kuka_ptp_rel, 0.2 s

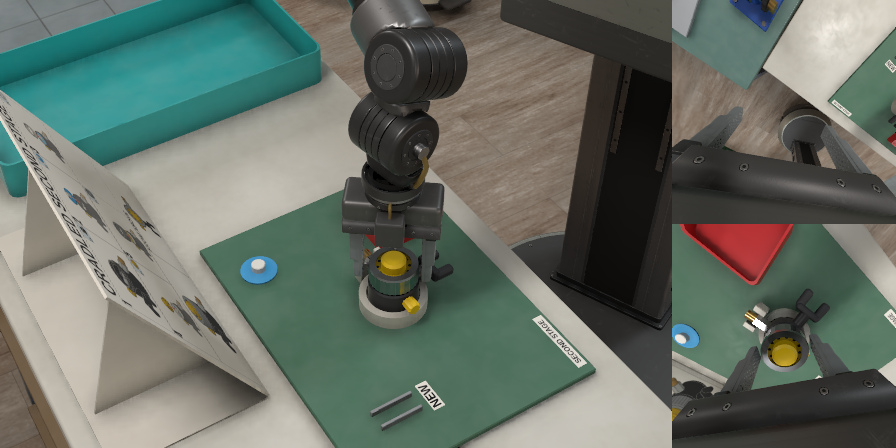R joints 108 2 -115 78 -70 23 -42, 574 -57 75, 0 0 -100, -47 88 0, 69. L joints 138 33 -133 94 -75 37 141, 532 343 239, 0 0 -100, 0 -100 0, 110. Torso joints 624. Camera 1307 438 1024, -56 -44 -70, -59 80 -3

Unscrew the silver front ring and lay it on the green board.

R: PTP_REL {A1 -0.72, A2 0.29, A3 1.21, A4 -0.33, A5 -1.23, A6 -0.77, A7 23.50}
L: PTP_REL {A1 -0.11, A2 -0.14, A3 -0.01, A4 -0.16, A5 0.02, A6 0.03, A7 -0.03}
